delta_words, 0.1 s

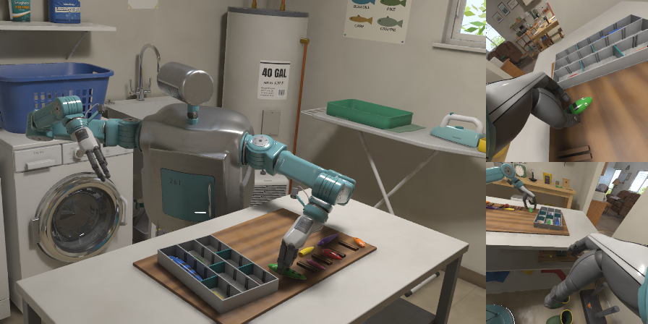R -379 523 1462, 45 88 13, 27 0 -96, 96, tips 15 -12 123, 21 106 124, 4 106 125. L 155 637 1151, -15 98 9, 50 0 86, 21, tips 15 -22 125, 15 -72 125, 7 -44 74. Base. Camera 674, 2 31 95, 100 -7 0

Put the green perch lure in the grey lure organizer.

R right 0 L left 4 down 10 away 2 tipaway 0t500500500i500500500m500500500 B500500500
